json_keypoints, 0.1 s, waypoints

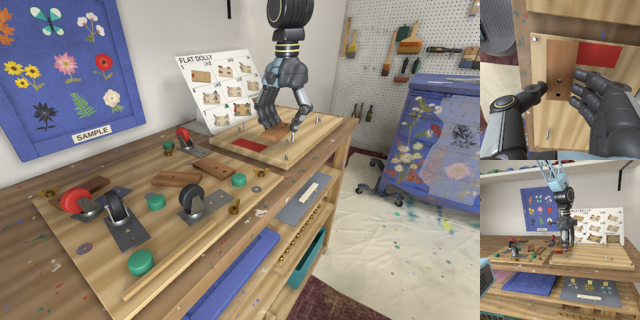R 544 -306 95, 0 0 -100, 99 -14 1, 44, tips 0 -36 176, 30 32 177, 0 31 178, -30 30 178. Base. Camera 357 304 321, 42 -77 -48, -89 -46 -4
{"arm": {"points": [543.3, -305.3, 215.3, 512.3, -301.2, 95.1, 575.5, -310.4, 95.4], "thumb": [0.0, -36.0, 175.5], "index": [30.3, 32.0, 177.5], "middle": [0.0, 31.1, 177.8], "ring": [-30.3, 30.3, 177.7]}, "base": [0.0, 0.0, 0.000]}

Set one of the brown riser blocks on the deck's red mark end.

{"arm": {"points": [524.6, -319.6, 215.3, 500.3, -316.0, 95.3, 548.6, -324.9, 95.3], "thumb": [0.0, -12.6, 168.6], "index": [30.3, 20.2, 174.5], "middle": [0.0, 18.4, 174.9], "ring": [-30.3, 17.5, 174.6]}}
